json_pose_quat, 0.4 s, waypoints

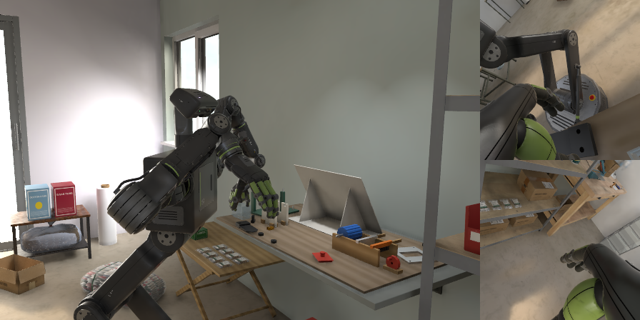R 325 -329 311, 0 0 -100, 94 -34 0, 96, tips 15 -12 123, 21 106 124, 4 106 125, -13 107 122, -28 104 102. L 108 479 101, 8 2 -100, 61 79 6, 64, tips 15 -7 125, 24 -86 125, 7 -86 126, -10 -40 66, -21 -39 59. Base. Camera 513 -1300 571, -22 97 -14, 97 22 0
{"right": {"position": [0.325, -0.329, 0.311], "rotation": [0.001, -0.819, -0.574, 0.001], "gripper": 0.096, "thumb": [0.015, -0.012, 0.123], "index": [0.021, 0.106, 0.124], "middle": [0.004, 0.106, 0.125], "ring": [-0.013, 0.107, 0.122], "little": [-0.028, 0.104, 0.102]}, "left": {"position": [0.108, 0.479, 0.101], "rotation": [0.034, 0.321, 0.946, 0.020], "gripper": 0.064, "thumb": [0.015, -0.007, 0.125], "index": [0.024, -0.086, 0.125], "middle": [0.007, -0.086, 0.126], "ring": [-0.010, -0.040, 0.066], "little": [-0.021, -0.039, 0.059]}, "base": [0.000, 0.000, 0.000]}

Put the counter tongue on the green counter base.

{"right": {"position": [0.326, -0.330, 0.310], "rotation": [0.002, -0.819, -0.574, 0.001]}, "left": {"position": [0.096, 0.474, 0.097], "rotation": [0.031, 0.445, 0.895, 0.019], "index": [0.024, -0.087, 0.125], "little": [-0.021, -0.038, 0.059]}}
